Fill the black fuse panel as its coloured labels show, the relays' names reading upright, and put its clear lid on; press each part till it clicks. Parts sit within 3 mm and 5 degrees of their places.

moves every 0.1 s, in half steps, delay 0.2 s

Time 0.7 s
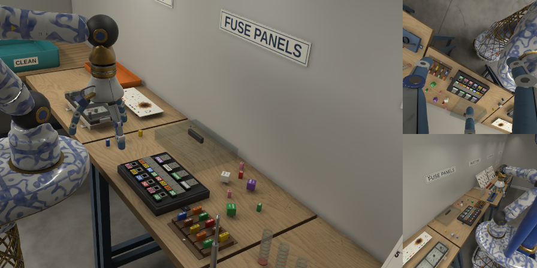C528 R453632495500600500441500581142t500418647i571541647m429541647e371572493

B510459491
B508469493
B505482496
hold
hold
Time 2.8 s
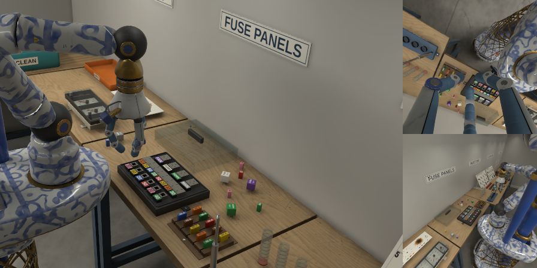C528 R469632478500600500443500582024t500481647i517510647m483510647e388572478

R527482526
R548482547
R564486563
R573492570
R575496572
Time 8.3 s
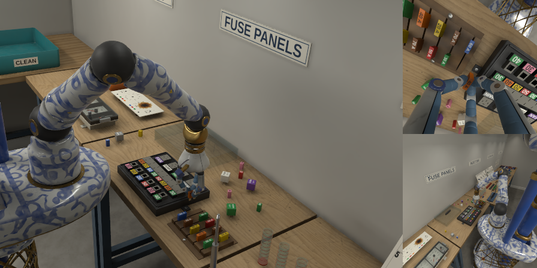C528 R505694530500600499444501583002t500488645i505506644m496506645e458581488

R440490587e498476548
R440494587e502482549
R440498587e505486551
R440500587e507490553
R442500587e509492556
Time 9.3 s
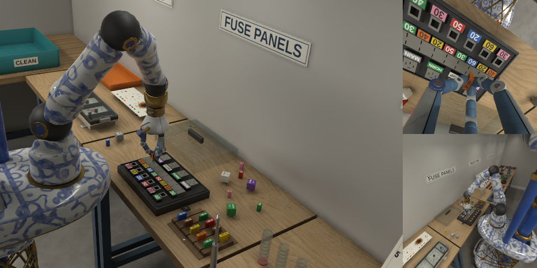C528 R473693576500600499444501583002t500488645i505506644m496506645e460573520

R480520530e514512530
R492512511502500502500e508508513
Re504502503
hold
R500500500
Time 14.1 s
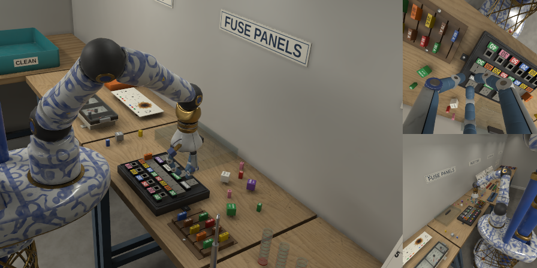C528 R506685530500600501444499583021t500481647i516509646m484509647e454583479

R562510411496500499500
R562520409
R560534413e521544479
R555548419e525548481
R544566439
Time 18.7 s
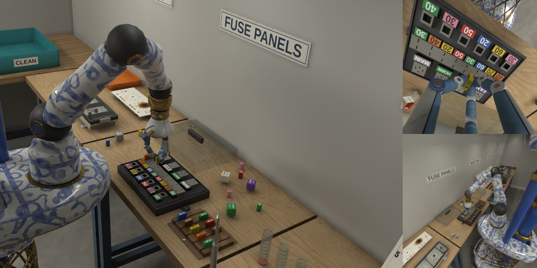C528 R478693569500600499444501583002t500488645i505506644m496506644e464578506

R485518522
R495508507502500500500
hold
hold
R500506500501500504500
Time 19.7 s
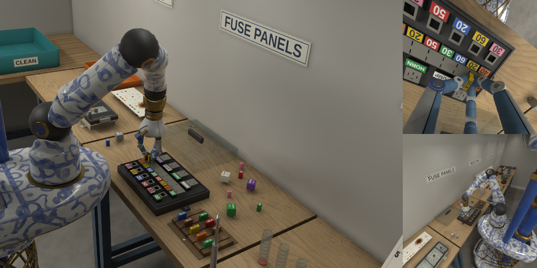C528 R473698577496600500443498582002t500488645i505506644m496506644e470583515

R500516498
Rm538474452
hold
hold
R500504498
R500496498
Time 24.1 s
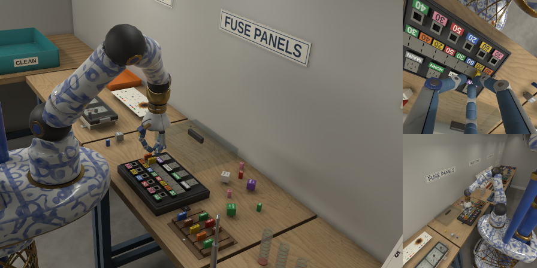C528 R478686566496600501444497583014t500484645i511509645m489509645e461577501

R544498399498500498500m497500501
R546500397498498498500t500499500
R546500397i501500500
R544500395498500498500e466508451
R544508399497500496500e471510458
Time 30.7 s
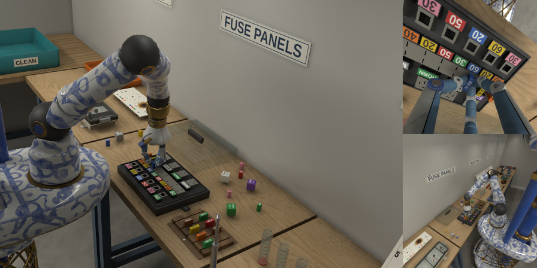C528 R477701571498600501443498582002t500488644i504505644m495505644e471585509

R500500500t500520488i476484479m524485480
Rt500501500i499500500m501500500
R500500502t500499500i501500500m500501500
Rt500499500i501500500m499500500
R500500500t500499499i501500499m499500499
R500494500
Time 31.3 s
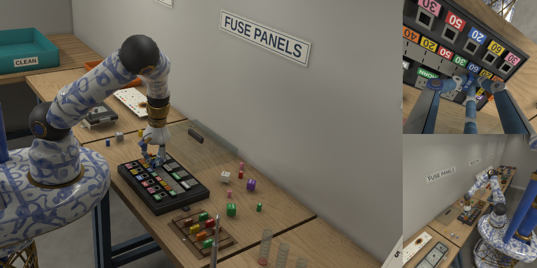C528 R477701571498600501443498582007t500485645i506507646m493507645e471585509

R502478498
R505460491
R521452466t500501499
R540452443t500499501i505502501m495502501
R552468426t500498502i507502501m494502502
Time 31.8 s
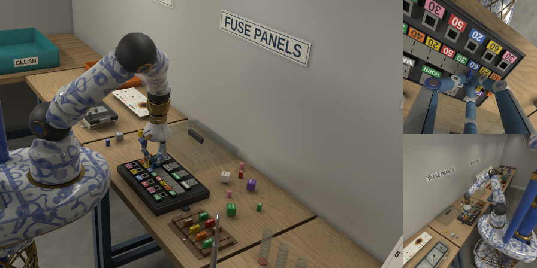C528 R478695569498600501443498582009t500484644i507507645m492507644e467582504

R557486417498500500500t500499502i507502501m494502502
R558498415t500499501m496501501e477506448
R558500413i503501501m497501501e478508453
R558500413498500498500t500499501e482514451
R558502415e488518454
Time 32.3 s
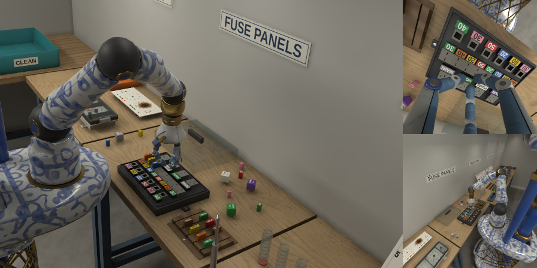C528 R491689551498600501443498582018t500482646i514509646m486509646e461582490

R559506417498500498500m499500500
R560512415
R557524417498500498500
R553536422
R542552441
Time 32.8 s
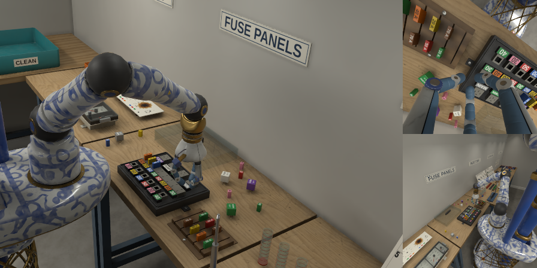C528 R507691528499600501443499582021t500481647i516509646m484509647e458588477

R528564459
R515558480
R505544495498500498500
R500524502
hold
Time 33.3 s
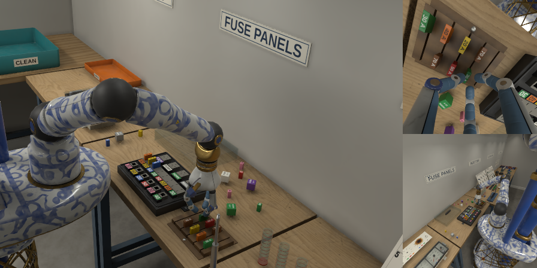C528 R517705514499600500443499582021t500481647i516509646m484509647e464600471

hold
hold
hold
R500498498t500503500i498499500m502499500
R500496498t500505500i496497500m504497500
Rt500505500
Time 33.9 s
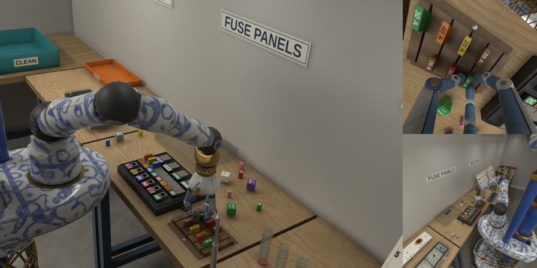C528 R517707514500600500443500582020t500482647i516509647m484509647e464601471

Rt500505500i496497500m504497500
Rt500500499i495497500m505497500
Rt500500499m505497499
Ri494496499m506496499
Ri494496499m501499499
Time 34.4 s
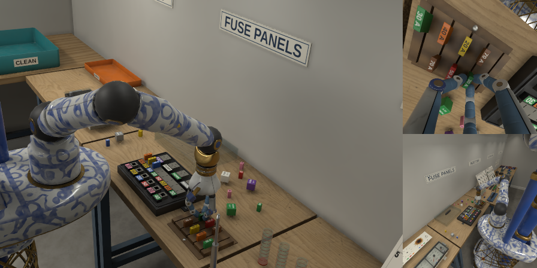C528 R517707514500600500443500582012t500484647i511507648m489507648e464600471

Ri494496499
R500496498t500510495i490493493m511493493
R500480500t500526484i472483474m530482475
R497462504t500538471i462476453m541476454
R485446522500502500500t500540467i460476446m541476448
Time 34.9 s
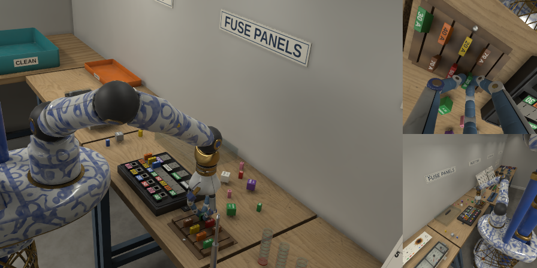C528 R517705514500600500443500582003t500485646i505504646m494504645e463599471

R470440544t500539469i460476447m540476449
R455452565500500500500
R445470577t500537470e493458537
R443484583e500464542
R442492585e506474543
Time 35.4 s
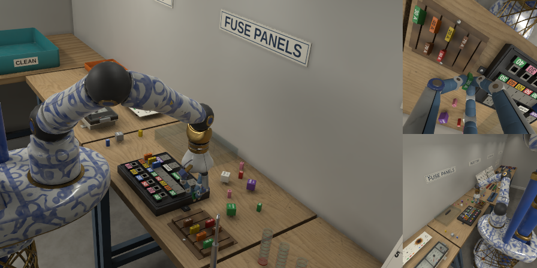C528 R508693527501600499444501583002t500487645i504505645m495505645e458589477

R443498583e512480544
R443500583
R443502583
R443506583
R447508578
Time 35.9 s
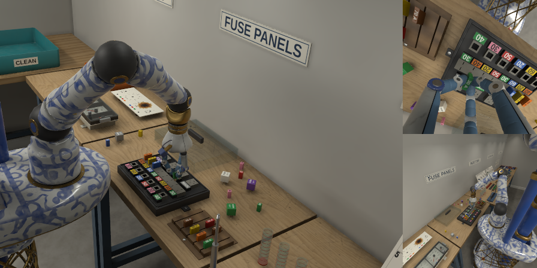C528 R493692547501600499444501583002t500487645i504504645m495505645e460583488

R454512571
R467518550
R480520526
R493514509
hold
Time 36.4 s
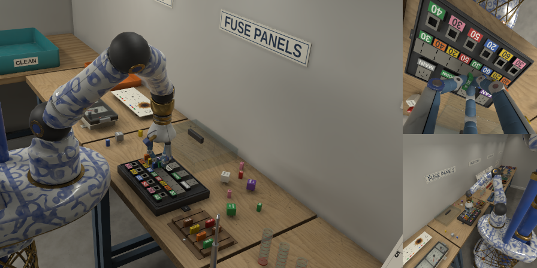C528 R481696564500600499444501583002t500487645i504504645m495505645e467582503

R500500500
hold
R500500500500500502500
R500502500501498508500
R500504498500498514500
R500506500498500512500
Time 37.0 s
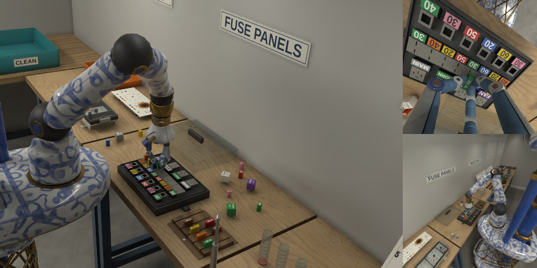C528 R481697565499600499444500583002t500487645i504504645m495505645e468583503

R500508500
R500510500
R500512500
R500508500
hold
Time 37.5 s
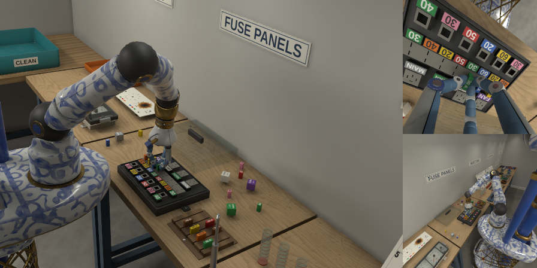C528 R481699565492600499443497582002t500487645i504505645m495505644e472587502

R500504500
hold
R500504500
R500508500
R500514500
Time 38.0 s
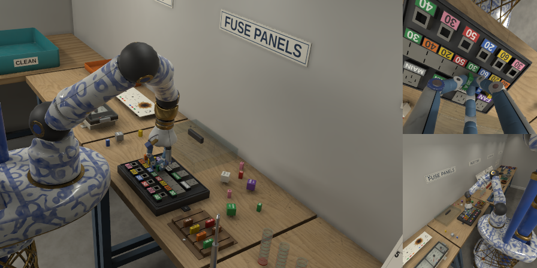C528 R481699565493600499444497582002t500487645i504505645m495505644e472588502

R500518500
R500522500
R500526500
R500522500m539475450
R500514500
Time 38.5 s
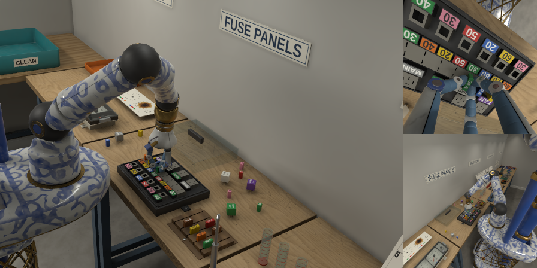C528 R481701565493600499443497582001t500487644i504505645m496505644e473589503

R500504500
R498502500
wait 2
R500502500t500521488i475484478m525484479
R500500500t500501500i499500500m501500500
Rt500499500i500501500m499500500
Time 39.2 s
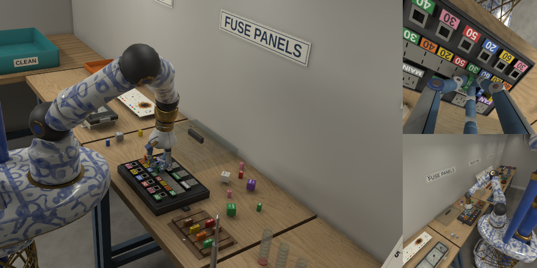C528 R481701565493600499443497582002t500487644i505505646m495505645e473589502

R500500500t500499499i500500499m499500499
R500498502t500499499i500500499m499500499
R500494500t500498499i501500499m499500499
R500478498i501500499
R505460491t500499500m499500500e474476486
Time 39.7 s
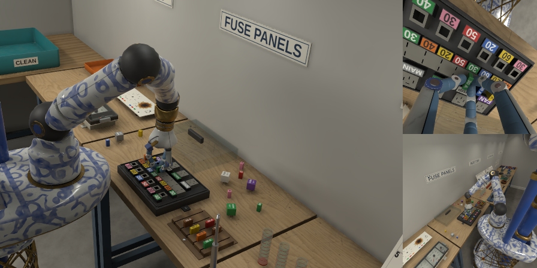C528 R481701565492600499443497582009t500484645i507507646m493507645e473588502

R523450467500500498500i501500500
R540454443t500499501i506502501m495502501
R550470424500500498500t500499501i507502501m494502501
R557486417501500496500t500500501m494502501
R558496415t500500501i504501500
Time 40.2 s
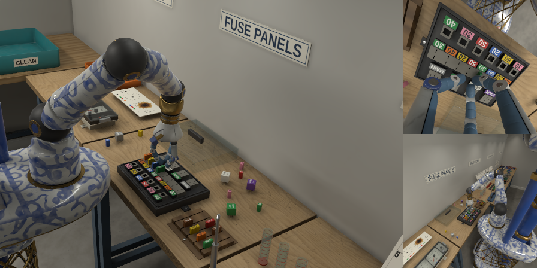C528 R487690556494600499444497582014t500482645i510508646m490508645e465584495

R560500415499500496500t500500501
R560502413m498500501
R558502415499500496500
R560506413
R560512413499500496500
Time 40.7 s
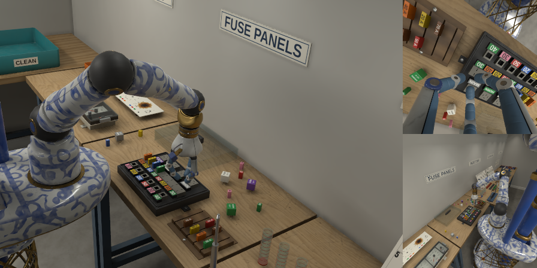C528 R505689531497600500443499582021t500482646i516510646m484509647e459588478

R559524417
R555536423499500496500
R542552439
R530564458501500496500e518536488
R515560478e519528496
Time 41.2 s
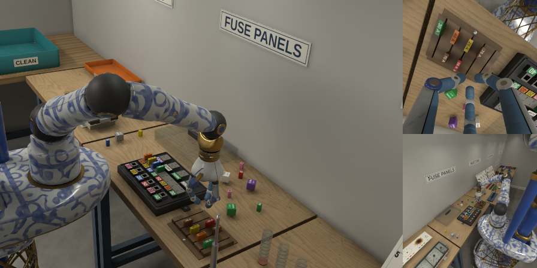C528 R519696511499600500443500582021t500482646i516510646m484509647e459596471

R504542497e514520498
R500522502
hold
hold
hold
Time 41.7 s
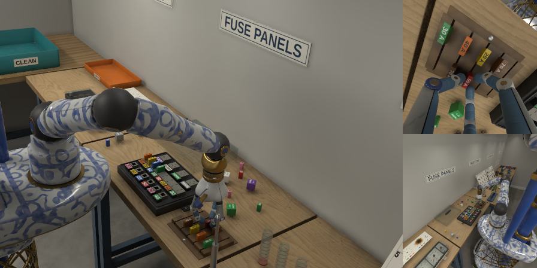C528 R522707507500600500443500582021t500482646i516510646m484509647e463603468

hold
R500500500t500502500i499499500m503498499
Rt500504500i497498500m505497499
Rt500504500m505497500
Rt500504500i496498500m504498500
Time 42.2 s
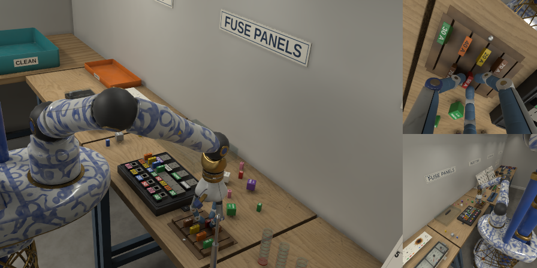C528 R522707507500600500443500582019t500483646i515509646m485509647e463603469

Rt500499500i496497500m499500500
Ri496497500
Ri496497500m499500500
Ri495497500
Ri495497500
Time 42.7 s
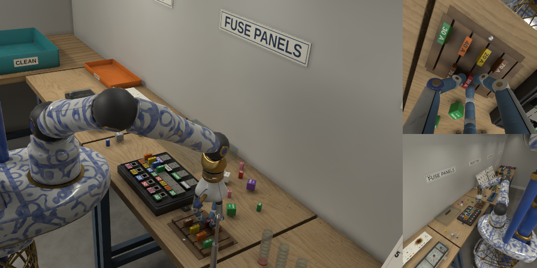C528 R522707507500600500443500582014t500483647i510506647m487508647e463603469

Rt500509496i490494493m511494494
Rt500526485i473483475m529483477
Rt500537472i463477455m539477458
R500496500t500539468i463476451m538477454
R500480502t500537470i463476451
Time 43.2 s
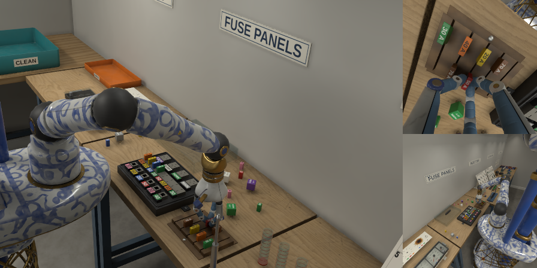C528 R522707507500600500443500582003t500486645i504505644m494505643e463603469

R497460506m537477456
R483446524
R468440544i463475451
R455450565
R447470578
